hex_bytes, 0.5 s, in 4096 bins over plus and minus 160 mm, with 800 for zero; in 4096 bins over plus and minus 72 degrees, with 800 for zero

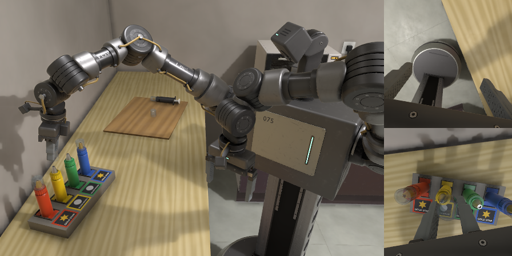R -425 532 773, -21 98 -1, -10 -1 100, 29. L 104 530 621, 0 100 0, -79 0 62, 110. Base. Camera 742, 1 49 87, 100 -1 0

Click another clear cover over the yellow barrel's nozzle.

80F77F81C80E8037F7FFE800800800800800800000800800800
